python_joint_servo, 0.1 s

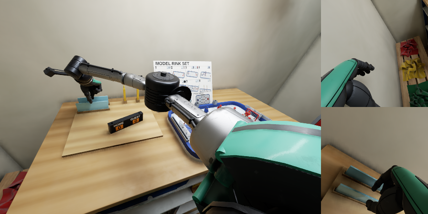R joints 97 22 -88 49 54 -73 66, 733 -224 89, 0 -1 -100, 83 -55 1, 11, tips 15 28 125, 15 65 125, 6 43 74, -10 40 66, -21 39 60. L joints -35 61 86 127 89 -97 7, 314 463 233, 0 0 -100, -100 0 0, 96, tips 15 12 123, 21 -106 124, 4 -106 125, -13 -107 122, -28 -104 102. Torso joints 231. Base. Head -46 29. Camera 126 -65 440, 54 -63 -56, -71 -70 10
right.servo_j([1.687, 0.380, -1.532, 0.858, 0.946, -1.282, 1.150])
right.gripper.move(0.011)
right.move_thumb(0.015, 0.028, 0.125)
right.move_index(0.015, 0.065, 0.125)
right.move_middle(0.006, 0.043, 0.074)
right.move_ring(-0.010, 0.040, 0.066)
right.move_little(-0.021, 0.039, 0.060)
left.servo_j([-0.608, 1.058, 1.502, 2.209, 1.553, -1.691, 0.128])
left.gripper.move(0.096)
left.move_thumb(0.015, 0.012, 0.123)
left.move_index(0.021, -0.106, 0.124)
left.move_middle(0.004, -0.106, 0.125)
left.move_ring(-0.013, -0.107, 0.122)
left.move_little(-0.028, -0.104, 0.102)
torso.move(0.231)
base.move(0.000, 0.000, 0.000)
head.move(-0.799, 0.501)

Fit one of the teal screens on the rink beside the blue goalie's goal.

right.servo_j([1.679, 0.382, -1.534, 0.860, 0.942, -1.273, 1.155])
right.move_thumb(0.015, 0.029, 0.124)
right.move_middle(0.006, 0.043, 0.075)
head.move(-0.796, 0.500)
